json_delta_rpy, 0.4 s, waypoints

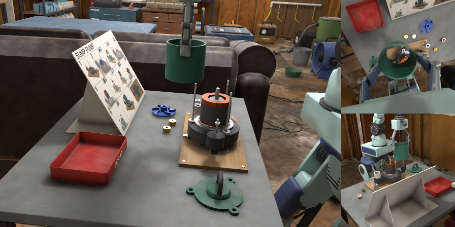R 439 -164 296, -1 0 -100, -18 -98 0, 109. Base. Camera 572 711 481, -10 -91 -40, -99 9 5

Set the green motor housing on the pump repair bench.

{"arm": {"position": {"x": 67.5, "y": 6.4, "z": -57.3}, "rotation": {"roll": -0.2, "pitch": -0.5, "yaw": 0.0}, "grip": 0.71}, "base": {"forward": -0.1, "left": 0.0, "turn_left": 0.0}}
